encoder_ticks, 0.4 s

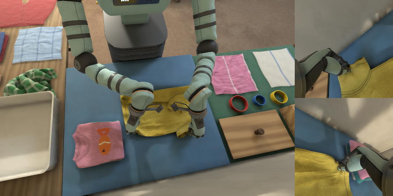R joints 48 10 -38 81 37 -123 124, 559 -80 28, 4 0 -100, 78 -63 3, 0, tips 13 33 106, 17 43 106, 4 41 106. L joints 45 20 -24 84 36 -97 75, 615 159 61, 4 0 -100, -98 -22 -4, 0, tips 13 -31 105, 20 -40 105, 4 -41 106. Torso joints 239. Base. Camera 681 -76 681, -37 11 -92, 16 98 6
2595,2162,1613,2966,2469,651,3464,0,13,33,106,17,43,106,4,41,106,2565,2275,1776,3007,2461,943,2901,0,13,-31,105,20,-40,105,4,-41,106,239,0,0,2048

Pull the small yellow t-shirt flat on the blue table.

2576,2208,1582,3044,2468,693,3402,1,15,54,97,16,29,100,4,34,102,2523,2292,1785,3114,2481,904,2890,0,15,-52,98,15,-27,98,4,-34,102,239,0,0,2048
